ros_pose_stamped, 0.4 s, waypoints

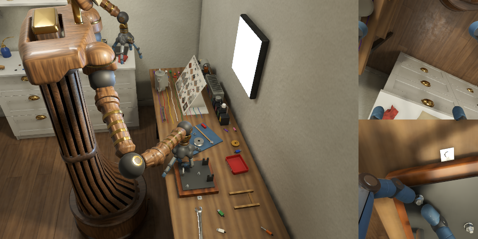R 446 -407 869, -1 0 -100, 40 -92 0, 21, tips 0 -20 163, 146 0 157, 0 20 163, -146 0 158. L 330 528 1127, 0 0 -100, -49 -87 0, 195, tips 0 110 179, 110 0 179, 0 -110 179, -110 0 179. Base. Camera 18 -1461 2166, 27 72 -64, 94 -33 2
right_pose: {position: {x: 0.4459, y: -0.4066, z: 0.8694}, orientation: {x: -0.979, y: -0.204, z: 0.002, w: 0.002}}
right_gripper: {position: 0.0205}
right_thumb: {thumb_x: 0.0000, thumb_y: -0.0200, thumb_z: 0.1629}
right_index: {index_x: 0.1462, index_y: 0.0003, index_z: 0.1574}
right_middle: {middle_x: 0.0002, middle_y: 0.0201, middle_z: 0.1628}
right_ring: {ring_x: -0.1460, ring_y: 0.0000, ring_z: 0.1576}
left_pose: {position: {x: 0.3298, y: 0.5283, z: 1.1270}, orientation: {x: 0.968, y: -0.251, z: 0.000, w: 0.002}}
left_gripper: {position: 0.1954}
left_thumb: {thumb_x: 0.0000, thumb_y: 0.1097, thumb_z: 0.1788}
left_index: {index_x: 0.1098, index_y: 0.0000, index_z: 0.1788}
left_middle: {middle_x: 0.0000, middle_y: -0.1098, middle_z: 0.1788}
left_ring: {ring_x: -0.1098, ring_y: 0.0000, ring_z: 0.1788}
base: {forward: 0.0000, left: 0.0000, turn_left: 0.000}

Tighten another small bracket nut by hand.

right_pose: {position: {x: 0.4452, y: -0.4067, z: 0.8699}, orientation: {x: -0.936, y: -0.351, z: 0.001, w: 0.002}}
right_gripper: {position: 0.0211}
right_thumb: {thumb_x: 0.0000, thumb_y: -0.0201, thumb_z: 0.1628}
right_index: {index_x: 0.1459, index_y: 0.0002, index_z: 0.1569}
right_middle: {middle_x: 0.0001, middle_y: 0.0202, middle_z: 0.1628}
right_ring: {ring_x: -0.1459, ring_y: 0.0000, ring_z: 0.1577}
left_pose: {position: {x: 0.3297, y: 0.5283, z: 1.1270}, orientation: {x: 0.968, y: -0.251, z: 0.000, w: 0.002}}
base: {forward: 0.0001, left: -0.0001, turn_left: 0.000}
